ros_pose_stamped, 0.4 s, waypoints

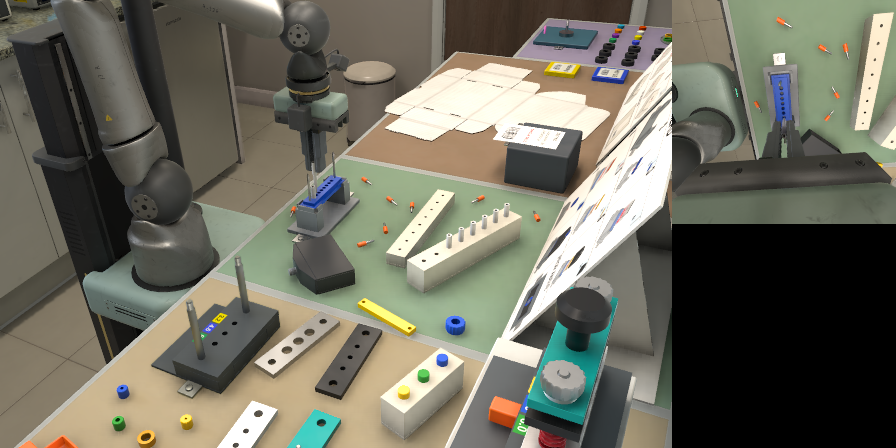R 310 95 115, 0 0 -100, 100 -1 0, 7. Camera 824 -751 623, -42 73 -54, 88 46 -6
pose: {position: {x: 0.3096, y: 0.0947, z: 0.1154}, orientation: {x: -0.711, y: -0.704, z: -0.001, w: 0.001}}
gripper: {position: 0.0068}

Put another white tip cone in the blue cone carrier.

pose: {position: {x: 0.3095, y: 0.0947, z: 0.0937}, orientation: {x: -0.711, y: -0.703, z: -0.001, w: 0.001}}
gripper: {position: 0.0044}
